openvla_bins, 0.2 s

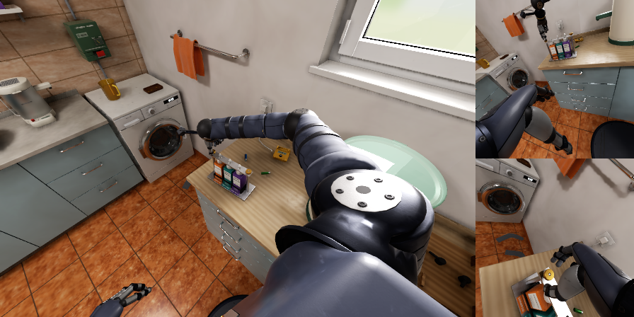R -118 -46 847, 0 68 73, 2 -73 68, 45, tips 15 18 125, 24 79 126, 6 77 125, -10 40 66, -22 39 60. L -262 417 477, 33 59 74, -7 80 -60, 96, tips 15 12 123, 21 -106 124, 4 -106 125, -13 -107 122, -28 -104 102. Base. Head -44 47. Camera 778, 0 -68 -73

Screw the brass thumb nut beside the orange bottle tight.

128 128 128 128 128 128 112 128 127 128 128 130 128 128 130 128 128 128 127 128 128 127 128 128 128 128 128 128 255 128 128 128 128 128 128 128 128 128 128 128 128 128 128 128 128 128 128 128 128
